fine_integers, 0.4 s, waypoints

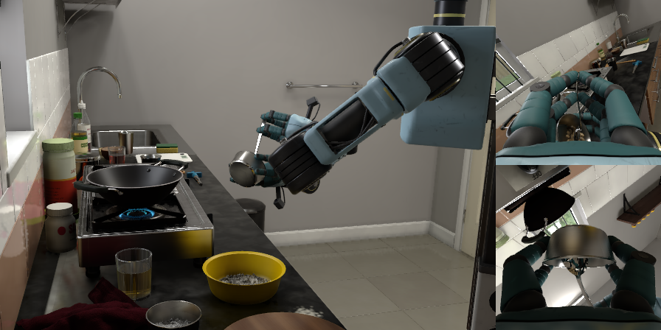R 496 -5 184, 45 85 28, -86 33 39, 72, tips 19 -43 131, 19 45 131, -19 47 131, -19 -45 131. L 475 -75 287, 98 -21 4, -17 -87 -47, 0, tips 18 5 131, 19 -6 131, -19 -7 130, -19 6 130. Camera 10 1209 493, 36 -91 -22, -93 -37 2
49602,-531,18350,-4576,13242,12735,7173,1888,-4292,13075,1857,4501,13104,-1857,4687,13064,-1857,-4473,13086,47502,-7530,28664,-19243,7012,-21094,0,1840,546,13094,1857,-645,13089,-1857,-666,13032,-1857,596,13025

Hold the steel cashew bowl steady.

49629,-583,18586,-4590,13227,12723,5696,1851,-2787,12982,1857,2245,12903,-1857,2255,12896,-1857,-2083,12886,47498,-7475,28445,-19312,6993,-21060,0,1860,-1622,11815,1957,2469,10993,-1807,2146,11172,-1757,-1841,11534
